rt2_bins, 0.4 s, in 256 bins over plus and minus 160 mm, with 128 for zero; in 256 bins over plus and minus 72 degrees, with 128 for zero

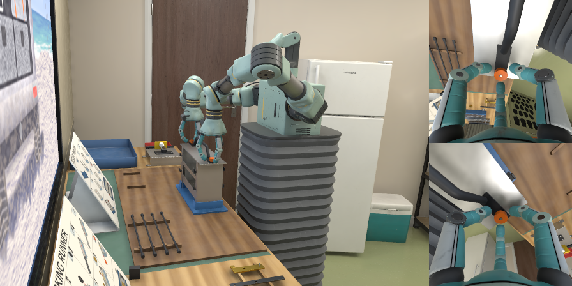R 409 -141 231, 0 0 -100, 32 -95 0, 38, tips 0 -27 146, 23 13 147, -23 13 147. L 406 152 231, 0 0 -100, -78 -63 0, 38, tips 0 27 147, 24 -13 147, -24 -13 147. Base. Camera 814 1435 611, -30 -93 -23, -95 30 4

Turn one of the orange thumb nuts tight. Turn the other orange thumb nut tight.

0 128 128 128 128 128 128 202 128 131 128 125 126 128 132 126 128 128 128 128 128 128 128 203 128 124 128 124 130 128 132 131 128 128 128 128
